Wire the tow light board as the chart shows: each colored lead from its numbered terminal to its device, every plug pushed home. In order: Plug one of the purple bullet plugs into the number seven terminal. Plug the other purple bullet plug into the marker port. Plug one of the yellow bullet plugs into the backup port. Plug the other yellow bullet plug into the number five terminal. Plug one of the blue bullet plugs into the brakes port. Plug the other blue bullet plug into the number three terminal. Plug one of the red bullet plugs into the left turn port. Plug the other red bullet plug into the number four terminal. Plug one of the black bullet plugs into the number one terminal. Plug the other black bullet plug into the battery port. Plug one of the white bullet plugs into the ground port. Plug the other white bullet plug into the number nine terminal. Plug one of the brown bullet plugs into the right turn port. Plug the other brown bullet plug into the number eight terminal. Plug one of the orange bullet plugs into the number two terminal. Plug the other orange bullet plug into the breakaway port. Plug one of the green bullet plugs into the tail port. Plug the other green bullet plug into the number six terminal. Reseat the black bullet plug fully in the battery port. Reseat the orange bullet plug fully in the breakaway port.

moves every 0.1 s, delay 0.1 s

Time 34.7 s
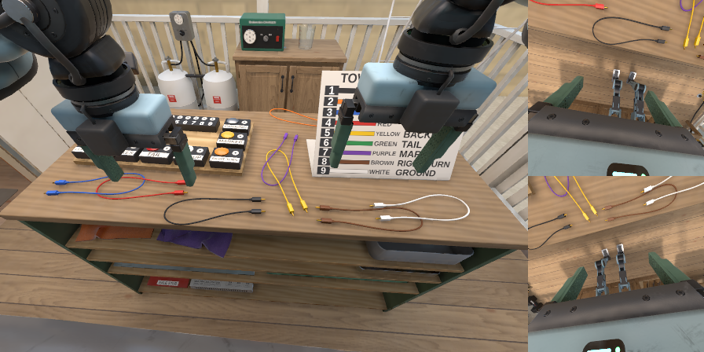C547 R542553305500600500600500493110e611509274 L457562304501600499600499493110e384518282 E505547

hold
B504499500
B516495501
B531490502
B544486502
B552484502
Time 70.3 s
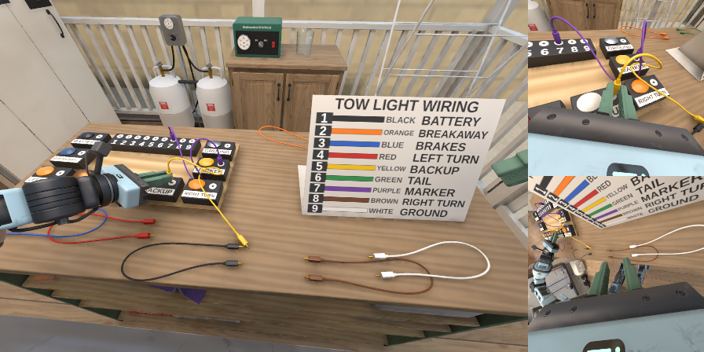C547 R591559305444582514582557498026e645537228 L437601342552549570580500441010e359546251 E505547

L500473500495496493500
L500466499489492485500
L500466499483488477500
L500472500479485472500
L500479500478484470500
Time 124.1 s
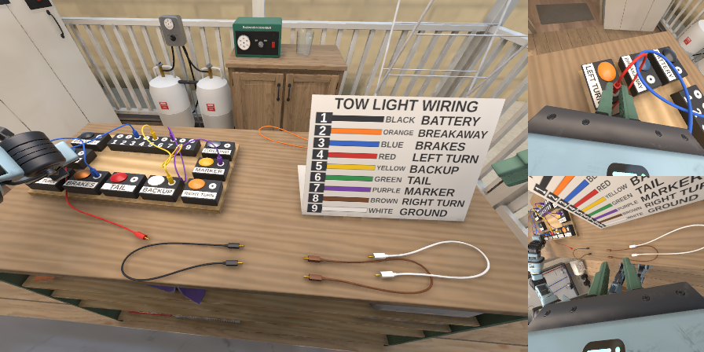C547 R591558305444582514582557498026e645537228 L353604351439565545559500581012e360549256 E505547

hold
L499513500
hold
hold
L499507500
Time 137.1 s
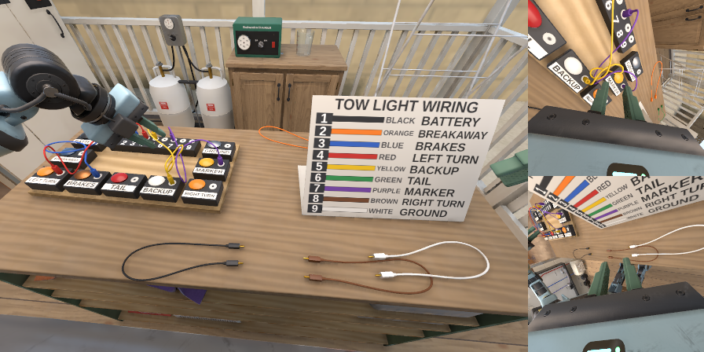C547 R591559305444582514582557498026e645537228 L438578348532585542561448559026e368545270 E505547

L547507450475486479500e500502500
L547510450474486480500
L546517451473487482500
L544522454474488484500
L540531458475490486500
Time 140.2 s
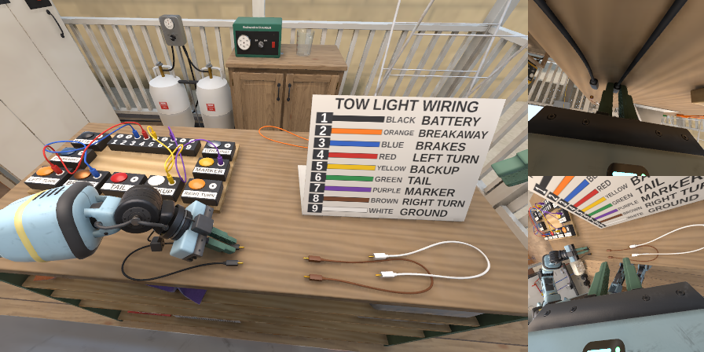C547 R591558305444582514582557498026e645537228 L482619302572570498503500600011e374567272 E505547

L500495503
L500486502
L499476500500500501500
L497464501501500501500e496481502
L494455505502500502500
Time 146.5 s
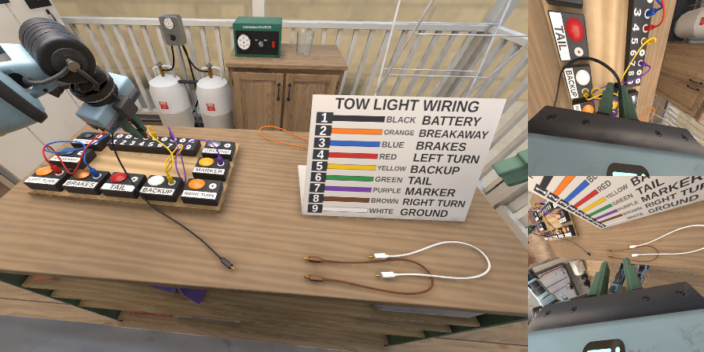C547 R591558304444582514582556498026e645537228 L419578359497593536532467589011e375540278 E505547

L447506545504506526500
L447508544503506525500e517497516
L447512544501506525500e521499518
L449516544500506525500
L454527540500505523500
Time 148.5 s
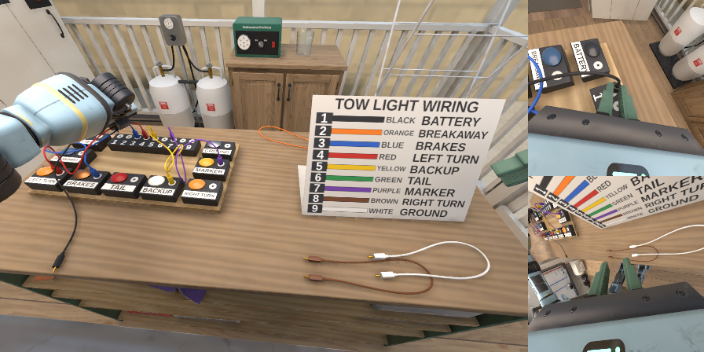C547 R591559305444582514582557498026e645537228 L375599395443571541559500581011e397548296 E505547

L498509501
L498510500
L499507500
L499505500
L500504500
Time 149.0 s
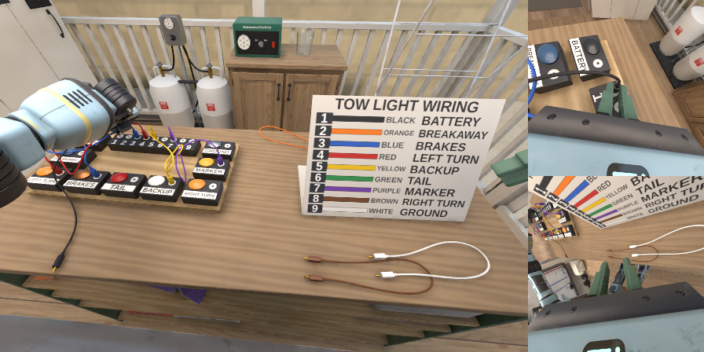C547 R591559305444582514582557498026e645537228 L375603395443571541559500581011e398550297 E505547

L500504500
L500504500
hold
hold
hold
L500505501
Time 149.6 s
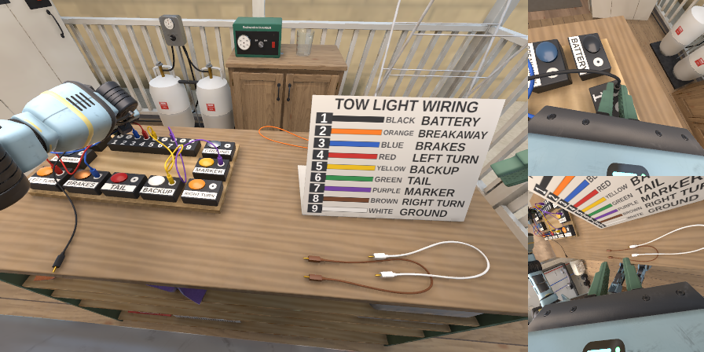C547 R591559305444582514582557498026e645537228 L375604395443571542559500581011e398550297 E505547

L500508501
L500510501
L500512501
L500514501
L500515501
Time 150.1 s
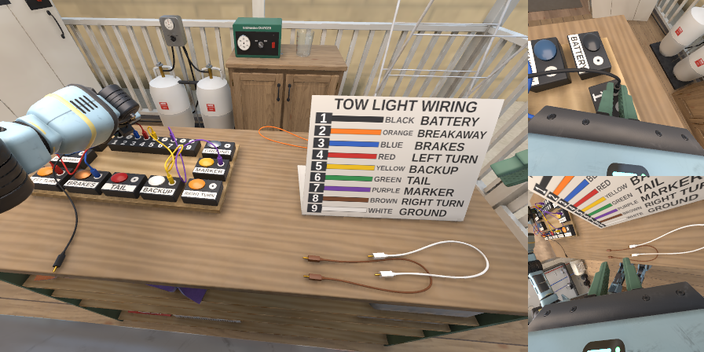C547 R591559305444582514582557498026e645537228 L375606395443570542559500581011e399551298 E505547

L500513501
hold
hold
L500506501
L500501501
L500500501
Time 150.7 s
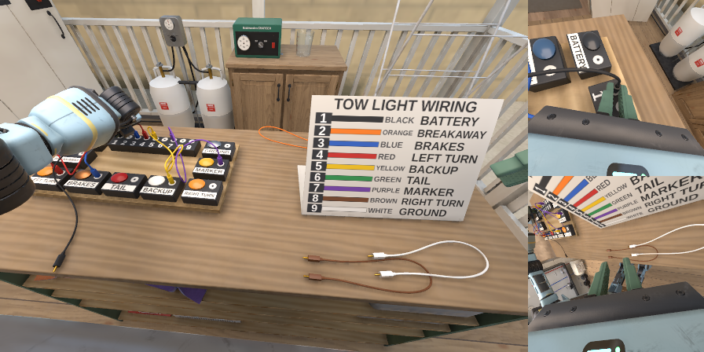C547 R591559305444582514582557498026e645537228 L375606395442570542559500581011e399552298 E505547

hold
hold
hold
L500500501500500500510
hold
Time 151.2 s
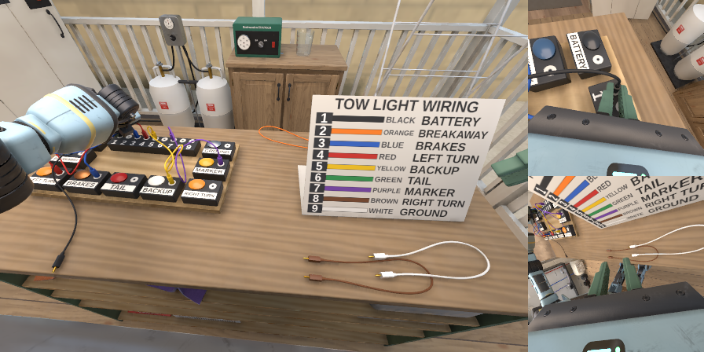C547 R591559305444582514582557498026e645537228 L375606395443571541559500581011e399551297 E505547

hold
L500500500
L501498499
L506487494
L512474490
L512457490499500500500
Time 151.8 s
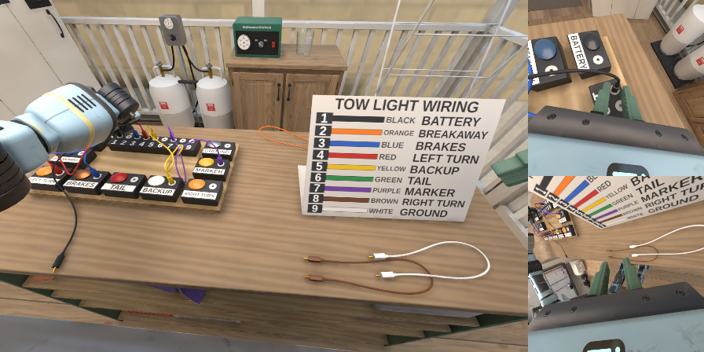C547 R591559305444582514582557498026e645537228 L376604394443571541559500581021e398550296 E505547

L508448488497501499500
L504454472488502497500
L500468453477504496505
L499481440470507494500
L500491434468508491500
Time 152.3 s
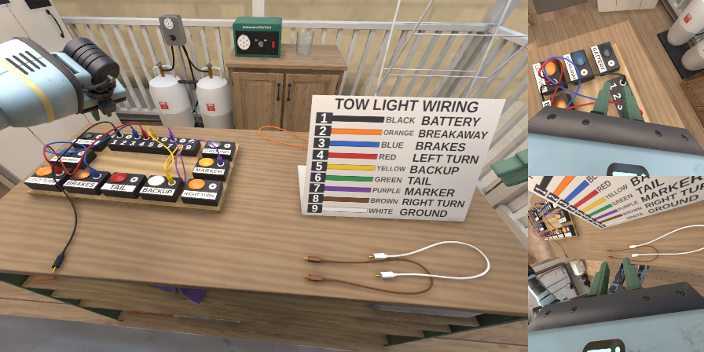C547 R591559305444582514582557498026e645537228 L380582382447579530562511578021e388538291 E505547

L500497431467508489500
L501499431467509487500
L501500432468510485500e481492480
L501501431469510483500e481486478
L501504432471509481500e481486476
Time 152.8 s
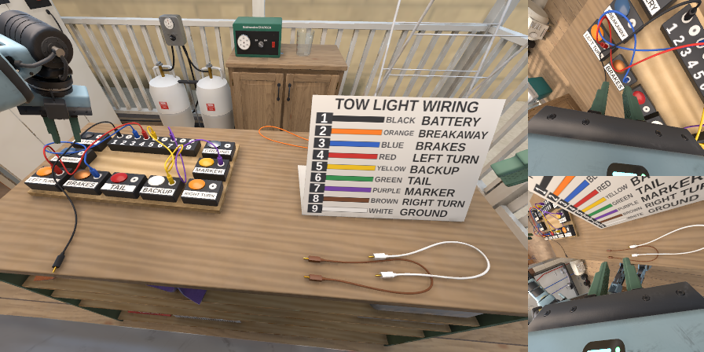C547 R591559305444582514582557498026e645537228 L381578346467594487578535552026e376533280 E505547

Re500501500 L501509432472509480500e481492474
Re501501500 L501515435474508479500e482496474
Re501501500 L502522438476507478500e484501476
L502531445479506479500e484511479
L501540453483505481500
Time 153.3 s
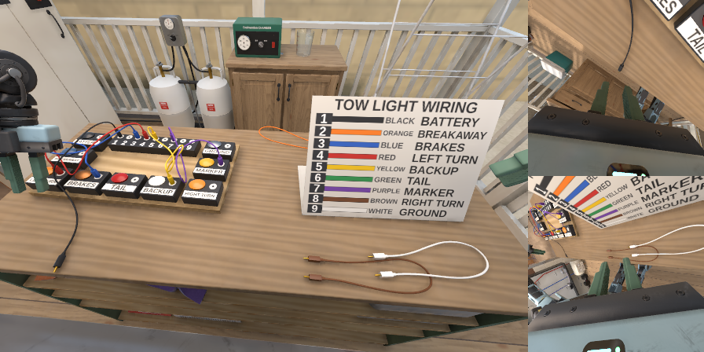C547 R592559305444582514582557498026e645537228 L382585311495584447595520523026e366530266 E505547

L501550465487503485500
L501552477492502490500
L500547487495501494500
L500534495
L500518499
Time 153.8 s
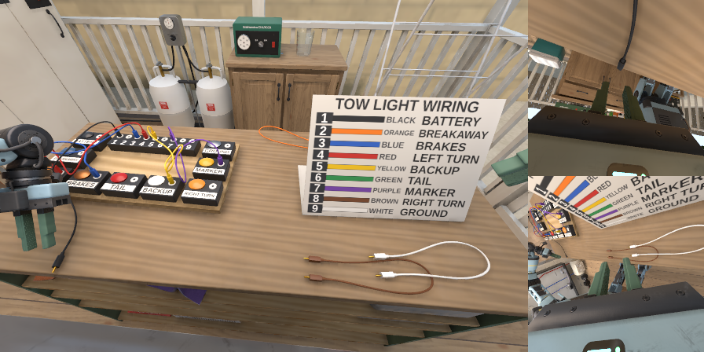C547 R592558305444582514583556498026e645537228 L382608294510571430599500515026e363540262 E505547

L500506500
hold
hold
L502503499500499500500
L504506497500498500500
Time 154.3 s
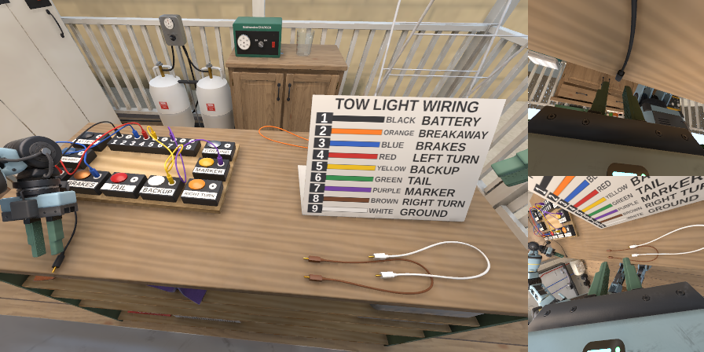C547 R591559305444582514582556498026e645537228 L382613293511571430599500515026e364541263 E505547

L503512497
L501516499
L500514501
L500509501
L500504500
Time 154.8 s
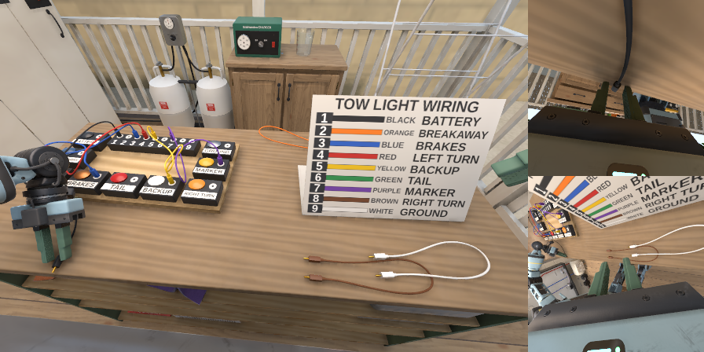C547 R591559305444582514583556498026e645537228 L383619293512571430599500517026e364543264 E505547

hold
L500501499500500500474
hold
hold
L501501500
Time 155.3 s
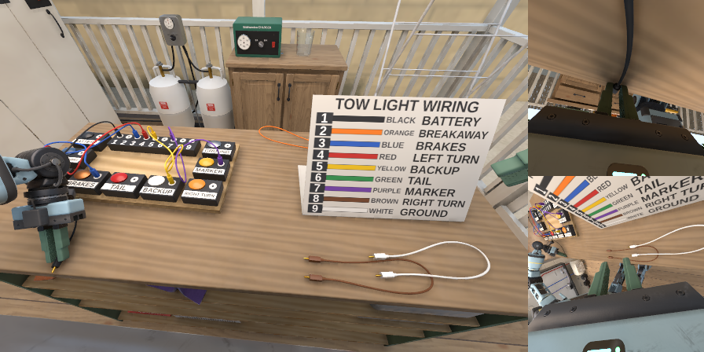C547 R592559305444582514583556498026e645537228 L383619293512571430599501517012e365543264 E505547

Le501498502
hold
hold
hold
L501498500
L501493500
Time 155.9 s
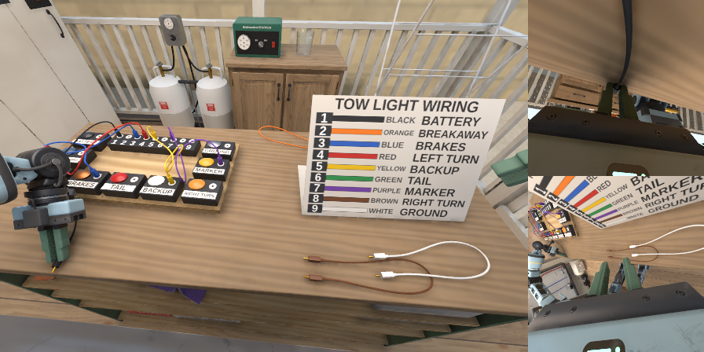C547 R591559305444582514582556498026e645537228 L383619293512570430599501517012e365543265 E505547

L500484500
L500475500
L499465501501500500500
L498457505502500501500
L496450515506500503500e497484493
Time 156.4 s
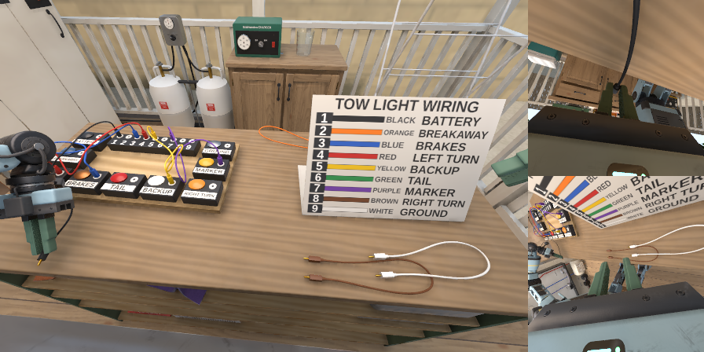C547 R591559305444582514582557498026e645537228 L383607293512572431599500517012e363540261 E505547

L494449525510500505500e501481499
L491454537516499507500
L488463548520498509500
L486474557524498510500
L485481563526498510500
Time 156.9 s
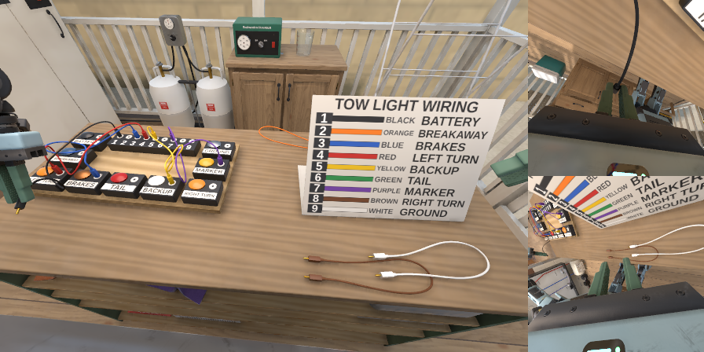C547 R591559305444582514582556498026e645537228 L378583312503588453598507520012e364532261 E505547

L484488566528498510500e511487514
L483493569530497510500e510490514
L483498570530497510500e509496512
L483501570530497509500e508501511
L483504570531497508500e507504511
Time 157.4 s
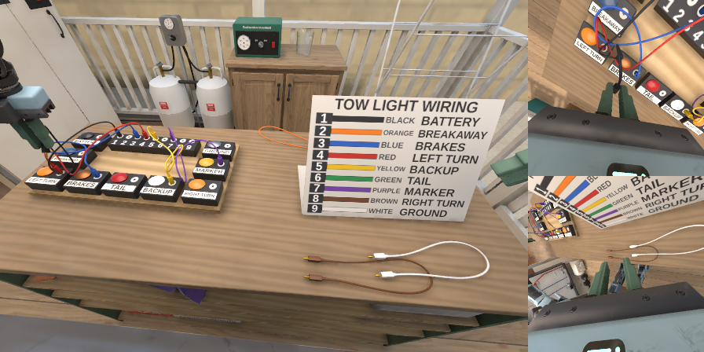C547 R591559305444582514583556498026e645537228 L369579348487599502595512530012e369526269 E505547

L483506569531497507500e507506511
L484510568530498506500
L485516566530498506500
L487527559527499505500
L489536549523499504500
